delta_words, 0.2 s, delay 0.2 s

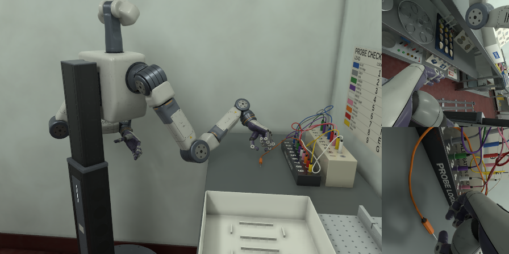R 310 544 1327, -14 77 -63, 98 0 -21, 12, tips 17 28 106, 17 66 108, 7 44 74, -10 40 66, -21 39 60. L -299 576 1449, -24 3 -97, -87 -46 20, 96, tips 15 12 123, 21 -106 124, 4 -106 125, -13 -107 122, -28 -104 102. Base. Camera 591, 0 31 95, 100 -1 0

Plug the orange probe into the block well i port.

R left 2 down 26 near 12 ccw 1 open 1t500500500i500501500m500500500r500500500l500500500 B500500500
